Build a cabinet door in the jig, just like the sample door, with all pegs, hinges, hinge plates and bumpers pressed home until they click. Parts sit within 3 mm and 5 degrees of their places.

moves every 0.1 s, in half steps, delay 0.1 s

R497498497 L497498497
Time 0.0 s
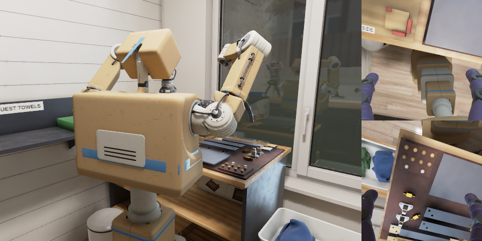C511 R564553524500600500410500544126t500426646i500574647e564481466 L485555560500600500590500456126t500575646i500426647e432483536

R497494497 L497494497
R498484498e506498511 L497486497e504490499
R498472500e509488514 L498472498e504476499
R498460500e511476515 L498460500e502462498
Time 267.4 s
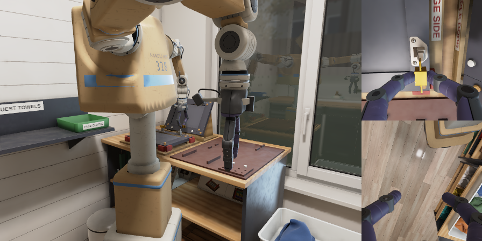C511 R528547375500600500536500593061t500461646i500538647e492466339 L504586638500600500565500576011t500513646i500485646e491466612

L481510514
L488508508
L493506503502500500500
L496506499
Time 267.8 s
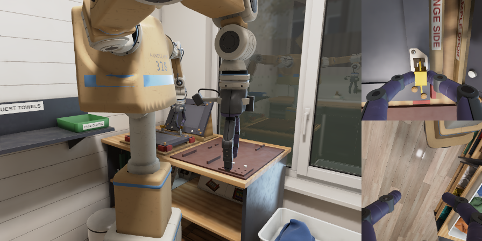C511 R528547375500600500536500593061t500461646i500538647e492466339 L501588642500600500566500575011t500513646i500485646e492469612

L497508497
L498510498
L498512500
L498512500
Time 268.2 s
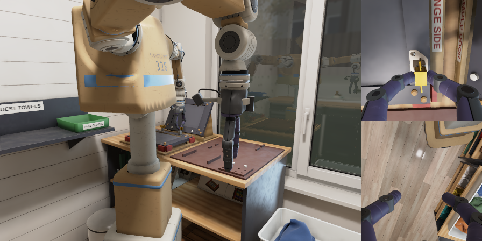C511 R528547375500600500536500593061t500461646i500538647e492466339 L501591642499600500566500575011t500513646i500485646e493472612

L497512497
hold
L496502499
hold
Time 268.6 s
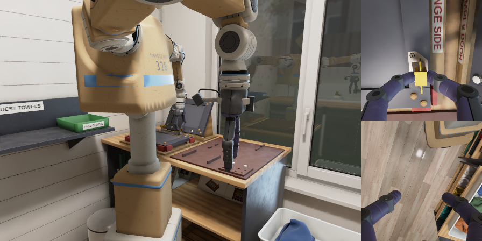C511 R528547375500600500536500593061t500461646i500538647e492466339 L501592642499600501566500575011t500513646i500485646e494473612

hold
L498508498t500487494i500520492
L498516498
L497520497
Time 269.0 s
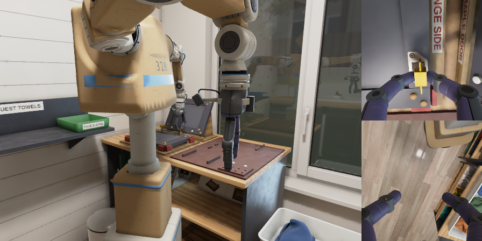C511 R527547375500600500536500593061t500461646i500538647e492466339 L501593642499600501566500575011t500512645i500485646e494473612

L497524497t500486494i500522490
L498522500t500484493i500525489
L498516500t500482491i500527487
L498506498t500479490i500530485
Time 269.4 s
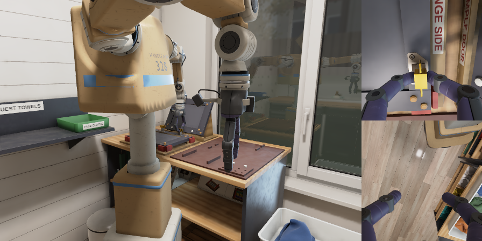C511 R527547374500600500536500593061t500461646i500538647e492466339 L501594642499600501566500575010t500513645i500486645e495475612

L498496498i500531484
L498490500t500478489i500532483
L498484500t500479490i500530485
L498484498
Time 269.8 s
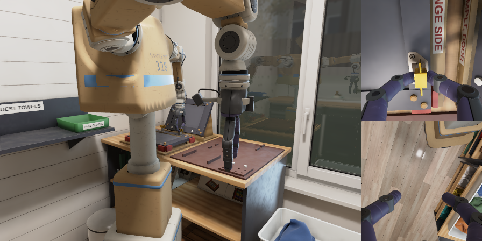C511 R528547375500600500536500593061t500461646i500538647e492466339 L501593642499600500566500575010t500513645i500485645e494474612

L498486498t500480490i500529485
Lt500482491i500527486
Lt500483492i500525488
Lt500484493i500524489
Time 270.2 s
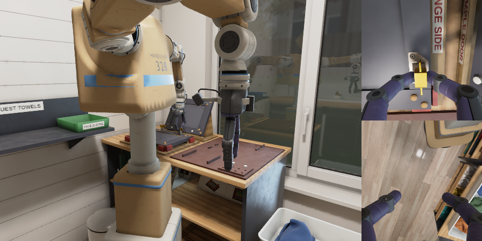C511 R528547375500600500536500593061t500461646i500538647e492466339 L501593642499600500566500575011t500513646i500485646e494473612

Lt500485493i500522490
L498496498t500486493
L498500498t500490495i500516493
Lt500496499i500506498
Lt500501500i500499500
Lt500503500i500497500
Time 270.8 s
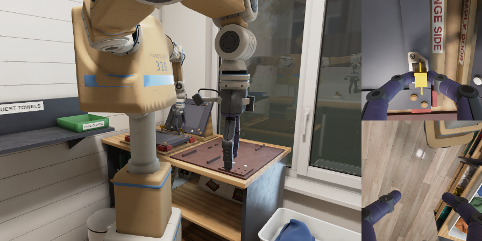C511 R528547375500600500536500593061t500461646i500538647e492466339 L501593642499600501566500575013t500514646i500484646e494473612

Lt500504500i500495500
Lt500509500i500492500
Lt500507500i500495500
hold
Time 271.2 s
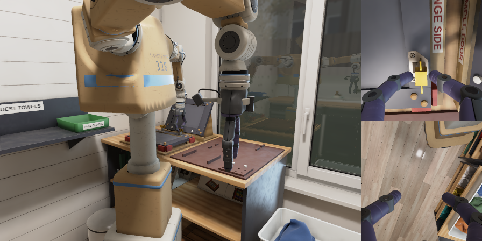C511 R528547375500600500536500593061t500461646i500538647e492466339 L501593642499600501566500575026t500521646i500478646e494473612

L496496499
L496478499
L497460497
L498450498
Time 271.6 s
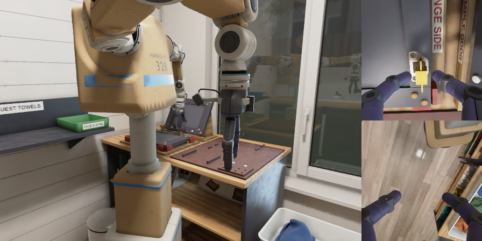C511 R528547375500600500536500593061t500461646i500538647e492466339 L501591642499600501566500575029t500523646i500477646e493472612

L498454498
L498470500
L498486500
hold
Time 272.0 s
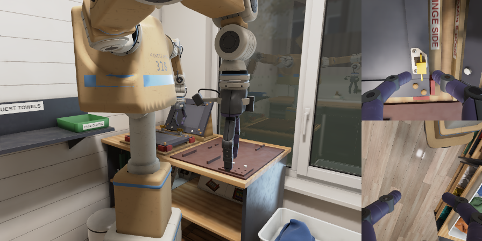C511 R528547375500600500536500593061t500461646i500538647e492466339 L501584641499600501566500575029t500524646i500477646e490465611

hold
hold
Lt500507502i500493502
Lt500520504i500476504
Lt500541502i500460502
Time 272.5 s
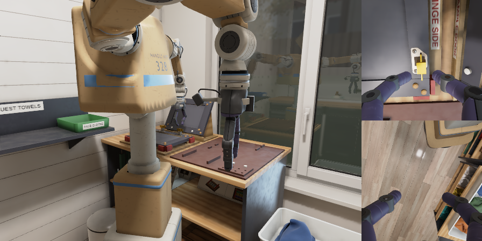C511 R528547375500600500536500593061t500461646i500538647e492466339 L501584642499600501566500575037t500528647i500473648e490465611

Lt500542498i500458498
Lt500530496i500471496
hold
hold
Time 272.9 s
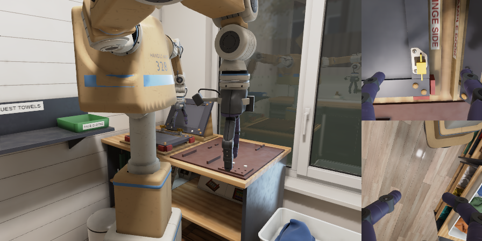C511 R528547375500600500536500593061t500461646i500538647e492466339 L501584642499600501566500575123t500571647i500431648e490465611

hold
L503492478500508500500t500494500i500505500
L508486455500518500500t500487500i500511500
L516488424500528498500i500511499
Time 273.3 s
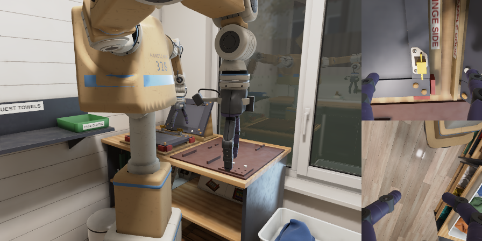C511 R528547375500600500536500593061t500461646i500538647e492466339 L501583640499600501567500574126t500574647i500428647e490464611

L525498401500536498500t500491499i500510499
L533504384500544500500t500494499i500511499e502494498
L540508382498548502500t500494500i500512500e506510501
L544510381498548500500t500494500i500513500
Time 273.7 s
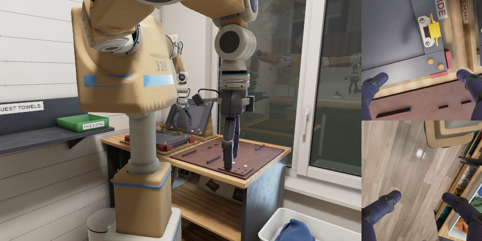C511 R528547375500600500536500593061t500461646i500538647e492466339 L507583619500600501586499552097t500559646i500445646e490460611

L546514381498548500500t500493500i500513495
L550514380500550500500t500493500i500513491
L553516385500548500500t500492500i500514485
L555516387500548500500t500492498i500511489
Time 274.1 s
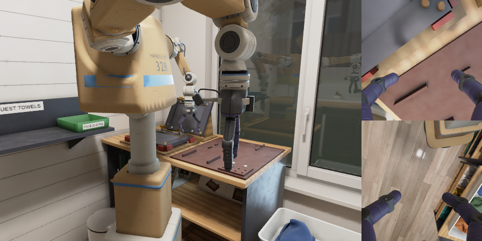C511 R528547375500600500536500593061t500461646i500538647e492466339 L516586598500600501597500524074t500551646i500460642e494466611

L557516387500548500500t500492494i500510493
L560516390500548500500t500491491i500509498
L565518389500548500500t500489488i500506499
L566518393500548500500t500489490i500505500
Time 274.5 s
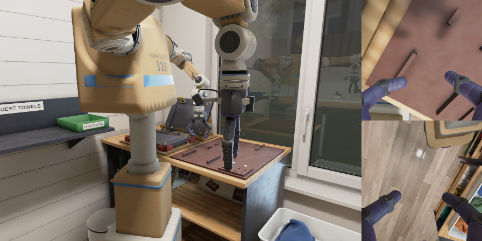C511 R528547375500600500536500593061t500461646i500538647e492466339 L530590572500600500599500485046t500538639i500475631e508489607

L568518392500550500500t500491493i500504500e586586432
L571518397500548500500t500494497
L573520399500548498500t500495499e588552413
L575520399500548498500t500495500e586538406
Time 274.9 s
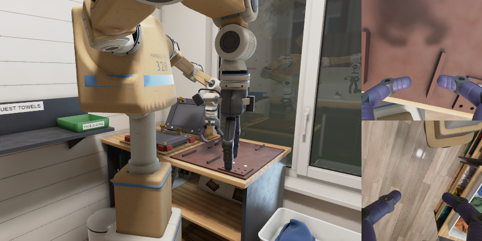C511 R528547375500600500536500593061t500461646i500538647e492466339 L545595551500600500588500453031t500527630i500480631e525504592

L579520400500548498500i500502499e585522398
L577520406500546500500t500494498i500507497e576512395
L581522409500546498500t500499499i500502499e567510389
L579520417500544498500t500496499i500506498
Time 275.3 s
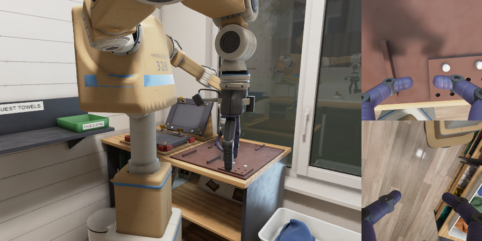C511 R528547375500600500536500593061t500461646i500538647e492465339 L559599533499600500570500429023t500522630i500482630e537507576

L572520430500538498500t500500501i500496502
L556518449498530498500
L537516469498518498500
L517508487498510498500
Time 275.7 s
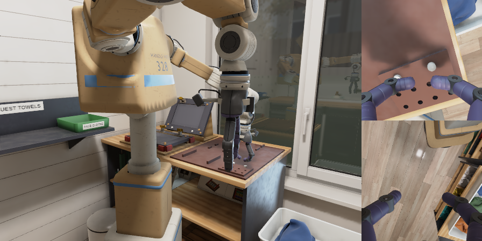C511 R528547375500600500536500593061t500461646i500538647e492466339 L574604518499600500548500412021t500520630i500482630e546508556

L503502497
L498498502500500498500
hold
hold
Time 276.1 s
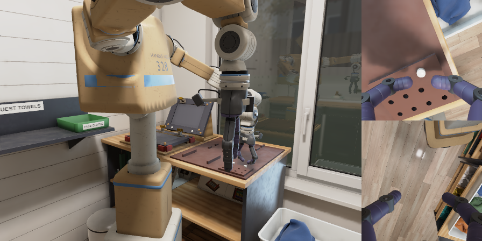C511 R527547375500600500536500593061t500461646i500538647e492466339 L577605516500600500544500410023t500521630i500480631e547509552

hold
hold
L495498503
L495498505
hold
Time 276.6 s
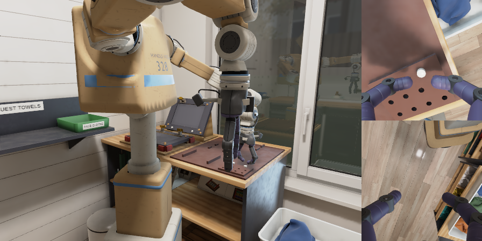C511 R528547375500600500536500593061t500461646i500538647e492466339 L577605516500600500544500410023t500521630i500480631e547509552

hold
hold
L498508502
L498518500
L498522500
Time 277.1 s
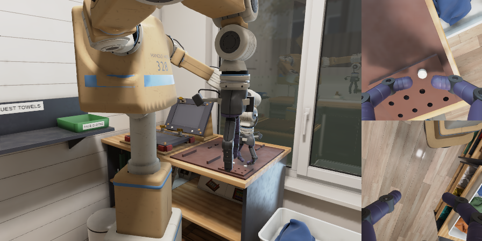C511 R528547375500600500536500593061t500461646i500538647e492466339 L577607516500600500544500410023t500521630i500480631e547509552

L498520502
L498518502
L498512502
L498504502
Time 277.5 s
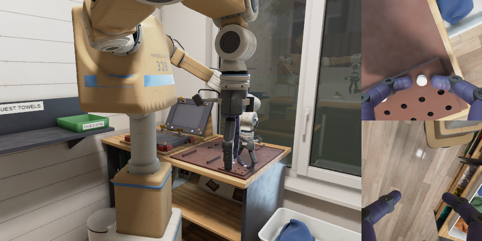C511 R527547375500600500536500593061t500461646i500538647e492466339 L577611516500600500544500410023t500520630i500480630e546511549

hold
hold
Lt500495501i500504501
hold
Lt500495501i500504501
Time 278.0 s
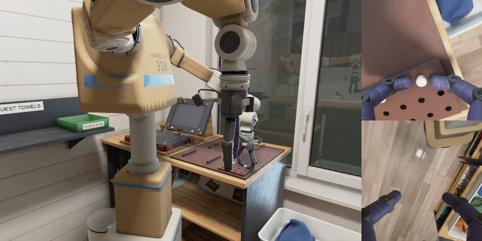C511 R527547375500600500536500593061t500461646i500538647e492466339 L577611516500600500544500410017t500517630i500483630e546511549

L497502503i500504500
Lt500498500i500504500
Lt500498500i500504500
Lt500502501i500499501
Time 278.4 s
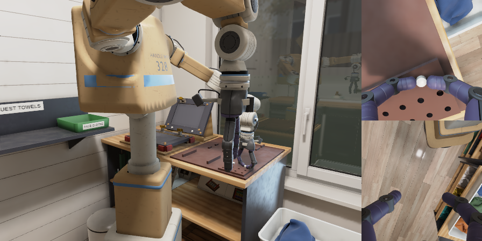C511 R527547375500600500536500593061t500461646i500538647e492466339 L577611516500600500544500410011t500514629i500486630e546511549

Lt500501500i500502500
Lt500499499i500504498
Li500503499
Lt500498499i500504499
Lt500498500
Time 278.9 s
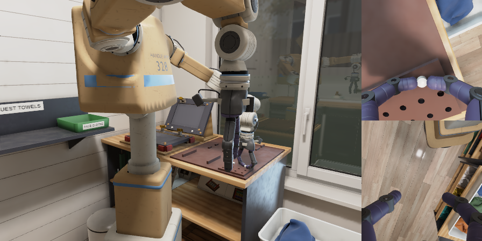C511 R527547375500600500536500593061t500461646i500538647e492466339 L577611516500600500544500410011t500515629i500487629e546511549

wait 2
L497494503
L497486503
L498476502
L495470503500498500500t500497499i500504499
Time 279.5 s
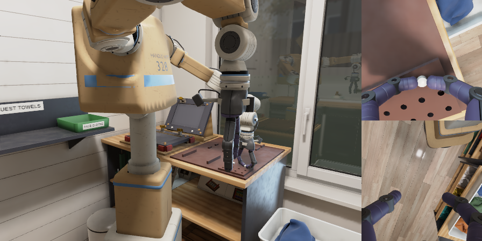C511 R528547375500600500536500593061t500461646i500538647e492466339 L577611516500600500544500410010t500515629i500487630e546511550

L486470509502496500500
L473470519500494500500
L447474536500490500500
L423478555500484500500
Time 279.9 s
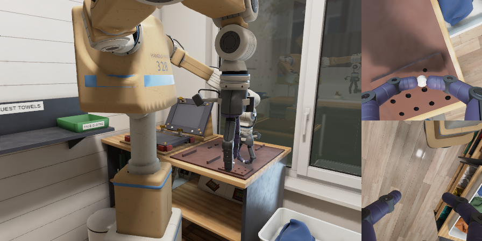C511 R528547375500600500536500593061t500461646i500538647e492466339 L575605517501600500546500411010t500514629i500487630e546509555

L406480566500478502500
L394482574500476502500
L392486575500474502500
L392488575500476502500
